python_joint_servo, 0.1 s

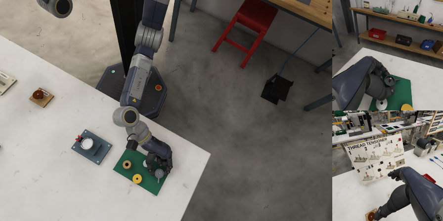R joints -4 7 21 143 1 -103 50, 395 -254 279, 44 40 -80, 59 -80 -7, 96, tips 15 -12 123, 21 106 124, 4 106 125, -13 107 122, -28 104 102. L joints -31 12 39 71 -64 -60 140, 525 372 18, 68 25 -69, 34 -94 0, 16, tips 15 -24 124, 15 -68 125, 6 -43 74, -10 -40 66, -21 -39 59. Torso joints 656. Base. Camera 571 343 724, -36 -3 -93, -33 94 9
right.servo_j([-0.075, 0.131, 0.373, 2.492, 0.018, -1.801, 0.870])
right.gripper.move(0.096)
right.move_thumb(0.015, -0.012, 0.123)
right.move_index(0.021, 0.106, 0.124)
right.move_middle(0.004, 0.106, 0.125)
right.move_ring(-0.013, 0.107, 0.122)
right.move_little(-0.028, 0.104, 0.102)
left.servo_j([-0.537, 0.215, 0.684, 1.242, -1.120, -1.044, 2.451])
left.gripper.move(0.016)
left.move_thumb(0.015, -0.024, 0.124)
left.move_index(0.015, -0.068, 0.125)
left.move_middle(0.006, -0.043, 0.074)
left.move_ring(-0.010, -0.040, 0.066)
left.move_little(-0.021, -0.039, 0.059)
torso.move(0.656)
base.move(0.000, 0.000, 0.000)

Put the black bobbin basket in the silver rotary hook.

right.servo_j([-0.075, 0.130, 0.374, 2.493, 0.019, -1.801, 0.870])
left.servo_j([-0.548, 0.200, 0.680, 1.295, -1.088, -1.059, 2.405])
left.gripper.move(0.000)
left.move_thumb(0.016, -0.038, 0.121)
left.move_index(0.016, -0.056, 0.123)
left.move_middle(0.006, -0.043, 0.071)
left.move_ring(-0.010, -0.040, 0.063)
left.move_little(-0.021, -0.039, 0.056)
